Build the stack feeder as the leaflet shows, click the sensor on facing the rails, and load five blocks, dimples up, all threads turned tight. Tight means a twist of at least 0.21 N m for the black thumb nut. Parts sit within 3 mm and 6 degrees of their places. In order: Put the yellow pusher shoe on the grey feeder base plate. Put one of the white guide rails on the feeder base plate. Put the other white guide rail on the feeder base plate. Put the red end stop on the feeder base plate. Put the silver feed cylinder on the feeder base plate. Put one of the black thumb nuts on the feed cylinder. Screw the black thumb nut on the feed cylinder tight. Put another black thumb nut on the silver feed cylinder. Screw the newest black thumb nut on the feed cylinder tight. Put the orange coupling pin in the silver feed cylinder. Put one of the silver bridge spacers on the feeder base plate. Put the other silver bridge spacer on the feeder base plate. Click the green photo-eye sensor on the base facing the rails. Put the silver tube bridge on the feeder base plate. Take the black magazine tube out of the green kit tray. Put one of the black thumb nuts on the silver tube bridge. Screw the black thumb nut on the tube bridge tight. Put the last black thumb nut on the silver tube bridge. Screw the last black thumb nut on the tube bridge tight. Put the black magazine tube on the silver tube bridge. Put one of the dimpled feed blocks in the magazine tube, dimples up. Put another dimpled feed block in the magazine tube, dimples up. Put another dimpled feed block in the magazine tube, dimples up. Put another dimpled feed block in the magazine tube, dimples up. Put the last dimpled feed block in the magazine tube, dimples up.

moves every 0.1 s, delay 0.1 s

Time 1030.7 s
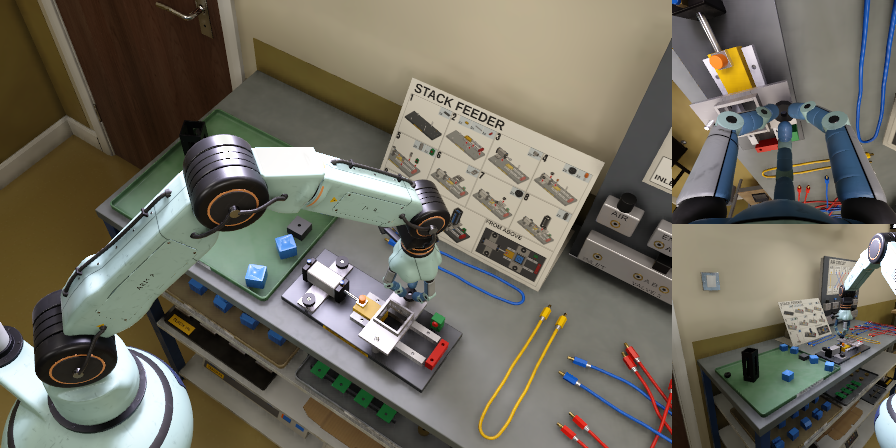C553 R534780419500600500600500504014t500484647i514506647m488508647e461674399

R500506500500559500500t500501499i498504500
R500506500500559500500m499498500
R499506500500560500500i499505500m499498500
R500506500500559501500
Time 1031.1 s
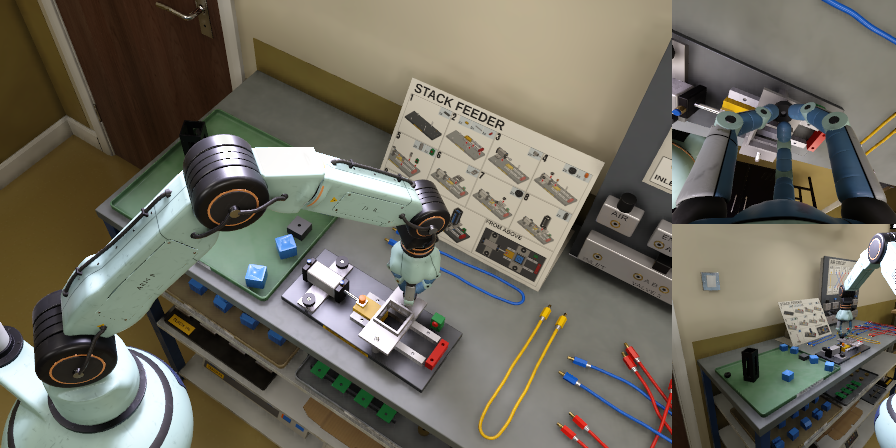C553 R534780419500600499558499418014t500485647i513507646m487508646e461674399

R500506500500559501500
R500506500500559500500
R500506500500560500500
R500506500500559500500
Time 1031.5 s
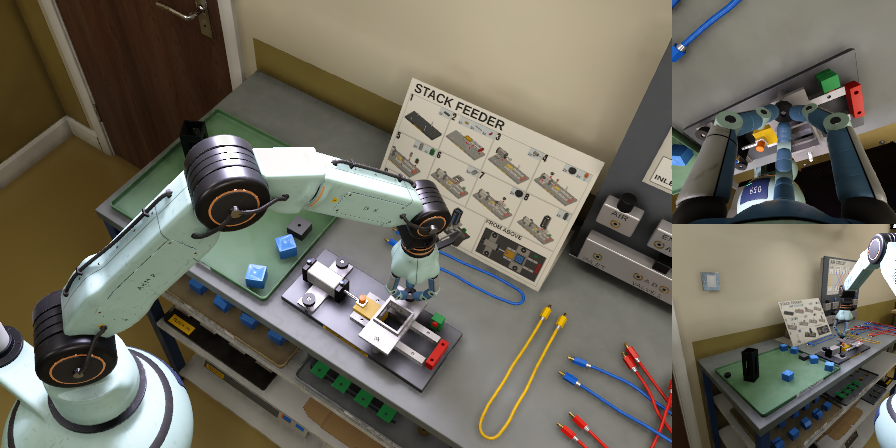C553 R534780419500600499483499401015t500485646i512509646m487508646e461675399

R500506500500559500500i500501501
R500505500500556500500t500501500
R500500500500534500500i501501501
R500495500500508500500i501500501
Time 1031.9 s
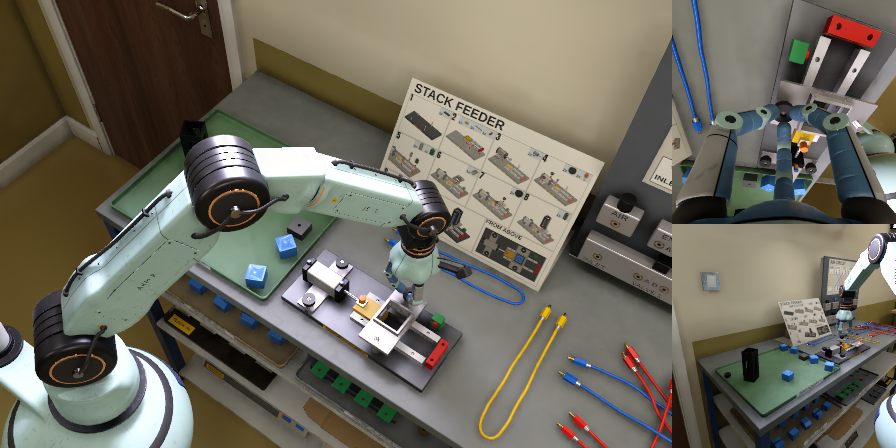C553 R534780419499600500417499444014t500485647i512509647m487508646e461675399

R501495500500479500500
R500497500500455500500i500498500m501501500
R500499500500444500500t500499500
R500500500500441500500i500499499
